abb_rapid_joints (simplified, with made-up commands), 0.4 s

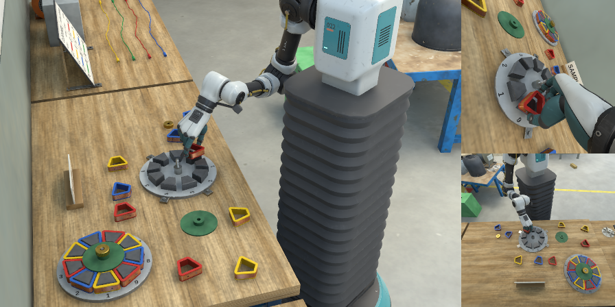R joints -15 19 125 9 -71 -3, 364 -308 61, 4 -20 -98, 98 19 0, 32, tips 15 14 124, 16 76 125, 6 45 62, -10 42 56, -22 42 51. Torso joints 444. Base. Camera 1367 843 1093, -59 -58 -57, -70 72 0
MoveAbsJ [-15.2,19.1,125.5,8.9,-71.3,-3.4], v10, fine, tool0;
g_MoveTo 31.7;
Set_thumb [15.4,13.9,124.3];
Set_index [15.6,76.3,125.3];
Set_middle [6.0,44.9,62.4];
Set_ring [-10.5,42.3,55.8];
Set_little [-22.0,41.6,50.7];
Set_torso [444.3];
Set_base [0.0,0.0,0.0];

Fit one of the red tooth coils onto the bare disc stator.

MoveAbsJ [-15.5,19.7,124.7,9.0,-70.2,-2.6], v20, fine, tool0;
g_MoveTo 16.7;
Set_thumb [17.3,40.7,119.1];
Set_index [18.2,50.5,119.0];
Set_ring [-10.7,42.5,55.6];
Set_little [-21.5,41.2,51.2];
Set_base [0.0,-0.1,0.0];
